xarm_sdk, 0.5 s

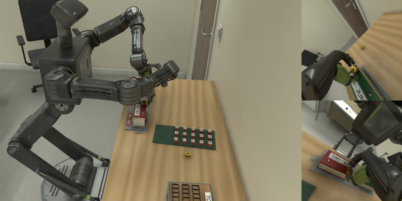R 401 -54 94, -8 1 -100, -99 7 8, 33, tips 15 22 124, 23 70 125, 6 70 125, -10 41 66, -21 39 59. L 401 136 95, 2 8 -100, -22 -97 -8, 34, tips 15 -22 124, 24 -71 126, 6 -71 125, -10 -40 66, -21 -39 59. Base. Camera 469 -1238 880, -2 84 -55, 100 5 3
right.set_servo_cartesian([401.0, -53.6, 94.4, 175.2, 0.0, -94.2])
right.set_gripper_position(292)
right.move_thumb(15.2, 22.4, 124.2)
right.move_index(23.4, 70.4, 125.1)
right.move_middle(6.1, 70.3, 125.1)
right.move_ring(-9.6, 40.6, 66.4)
right.move_little(-21.4, 39.3, 59.4)
left.set_servo_cartesian([401.2, 135.5, 95.5, -175.4, -0.1, -13.0])
left.set_gripper_position(297)
left.move_thumb(14.8, -22.5, 123.8)
left.move_index(23.9, -70.9, 125.5)
left.move_middle(6.4, -71.2, 125.0)
left.move_ring(-9.7, -39.9, 65.9)
left.move_little(-21.0, -39.1, 59.3)
base.move(0.0, 0.0, 0.0)

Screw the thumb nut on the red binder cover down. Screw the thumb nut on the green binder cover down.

right.set_servo_cartesian([400.9, -53.3, 93.1, 175.7, -0.5, -105.4])
right.set_gripper_position(45)
right.move_thumb(15.9, 31.1, 122.9)
right.move_index(23.7, 66.0, 124.5)
right.move_middle(6.1, 65.0, 124.6)
right.move_ring(-9.6, 40.6, 65.4)
right.move_little(-21.0, 39.1, 58.9)
left.set_servo_cartesian([401.5, 135.3, 94.1, -175.4, 0.1, -24.1])
left.set_gripper_position(35)
left.move_thumb(15.6, -30.0, 124.1)
left.move_index(23.4, -59.5, 125.2)
left.move_middle(6.4, -61.3, 125.1)
left.move_ring(-9.8, -39.7, 65.7)
left.move_little(-20.8, -39.0, 59.2)
base.move(0.1, 0.0, 0.0)
